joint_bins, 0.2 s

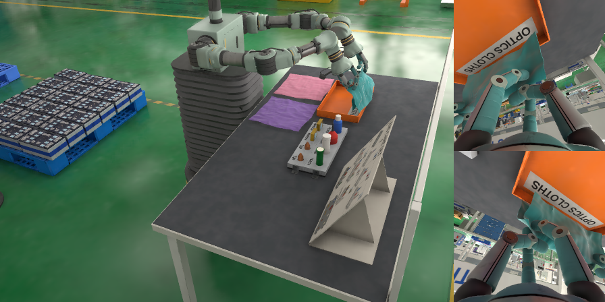R joints 93 11 -83 61 -143 93 112, 732 -69 136, 51 0 -86, 0 100 0, 10, tips 0 23 114, 10 6 147, -4 -2 143. L joints 92 18 -81 65 -143 94 109, 733 121 137, 51 0 -86, 0 100 0, 12, tips 0 -26 109, 8 -4 146, -7 -1 146. Torso joints 253. Base. Camera 1060 -1712 990, -43 69 -58, 88 47 -9

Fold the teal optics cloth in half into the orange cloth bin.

128 128 128 130 128 128 129 1 128 128 127 128 128 128 128 128 128 128 128 128 130 128 129 129 1 128 128 126 128 128 128 128 128 128 128 128 128 128
